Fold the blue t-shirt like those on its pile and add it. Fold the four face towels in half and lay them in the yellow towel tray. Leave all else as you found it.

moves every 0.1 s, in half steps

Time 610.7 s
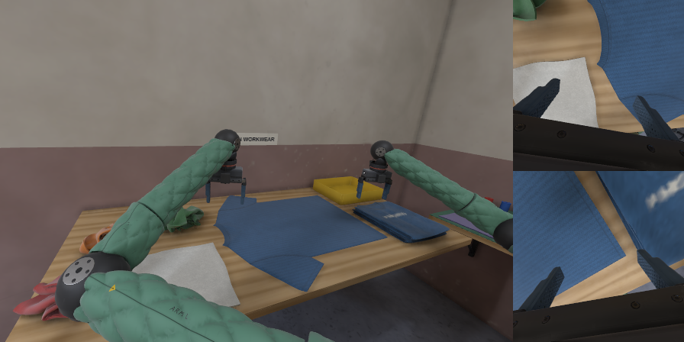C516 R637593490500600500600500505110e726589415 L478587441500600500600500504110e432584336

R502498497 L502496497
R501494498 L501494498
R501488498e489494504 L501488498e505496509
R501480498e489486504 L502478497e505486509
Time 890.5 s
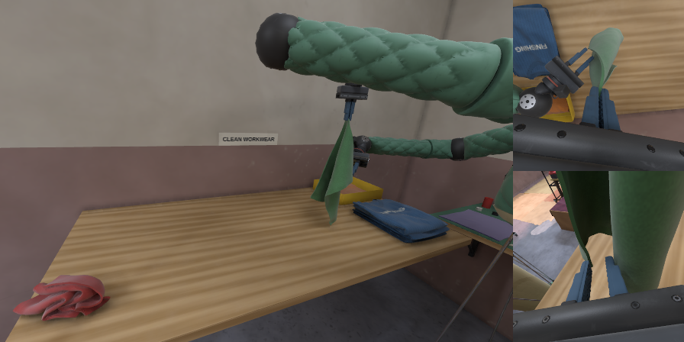C516 R605565487451550428417500556015e758535528 L595510491500600500400500494002e514463395

hold
R503498500500500500494
hold
R504496498500500500497
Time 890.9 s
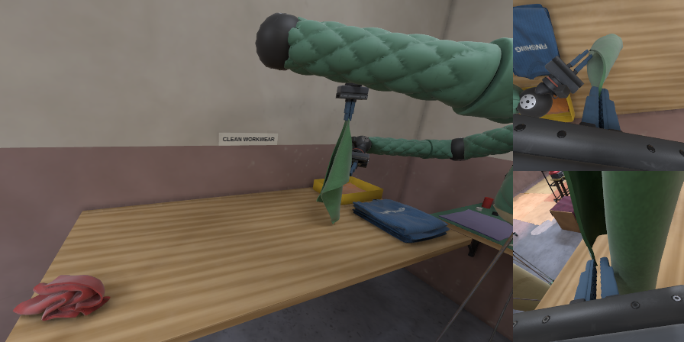C516 R605566487451550428417500556000e758535528 L595510491500600500400500494002e514463395

hold
hold
R501498498
hold
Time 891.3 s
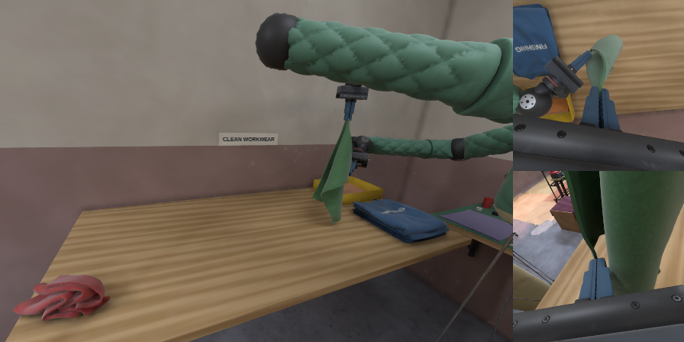C516 R605566487451550428417500556000e758535528 L595509491500600500400500494002e514463395

hold
hold
hold
hold
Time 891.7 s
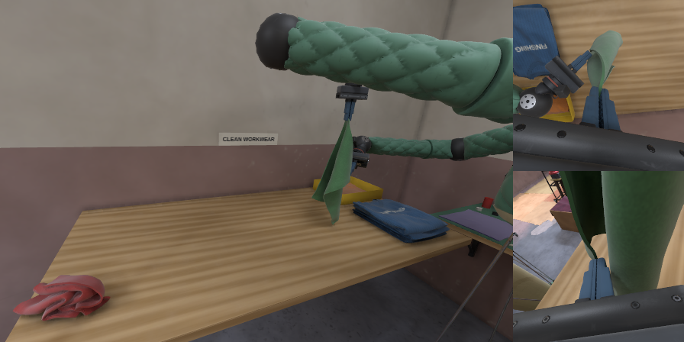C516 R605566487451550428417500556000e758535528 L595510491500600500400500494002e514463395

hold
hold
hold
hold
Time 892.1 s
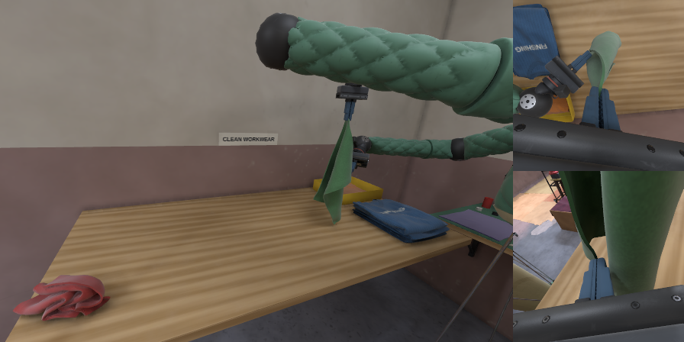C516 R605566487451550428417500556000e758535528 L595510491500600500400500494002e514463395

hold
hold
hold
hold
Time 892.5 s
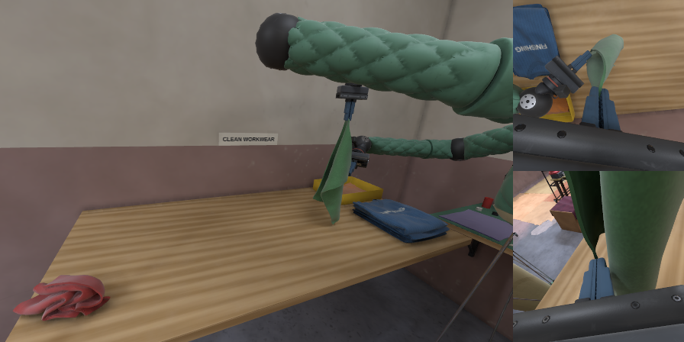C516 R605566487451550428417500556000e758535528 L595510491500600500400500494002e514463395

hold
hold
hold
hold
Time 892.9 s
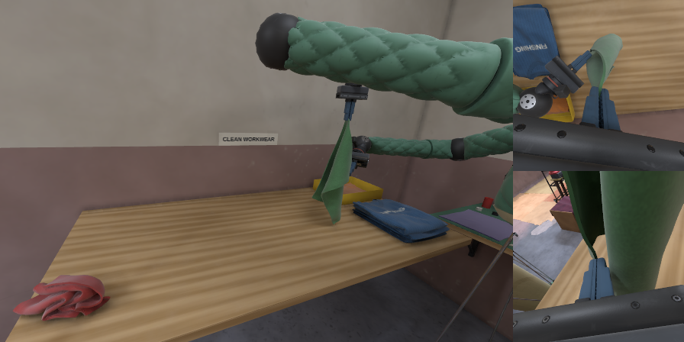C516 R605566487451550428417500556000e758535528 L595510491500600500400500494002e514463395

hold
hold
hold
hold
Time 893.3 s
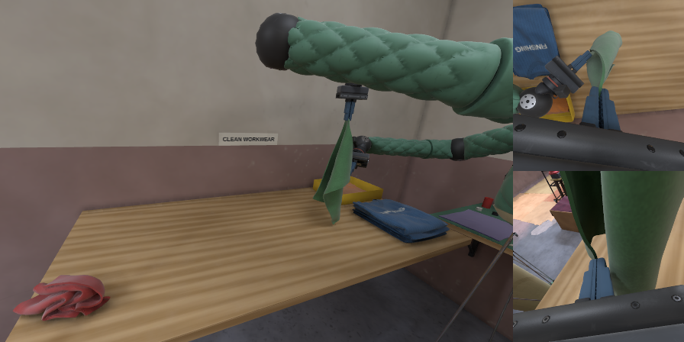C516 R605566487451550428417500556000e758535528 L595510491500600500400500494002e514463395

hold
hold
hold
hold
hold
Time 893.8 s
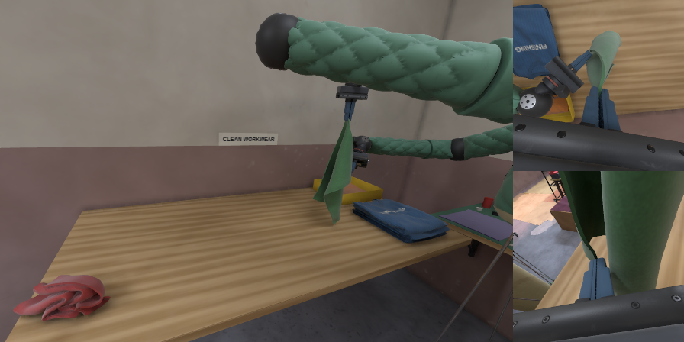C516 R605566487451550428417500556000e758535528 L595510491500600500400500494002e514463395

hold
hold
hold
hold
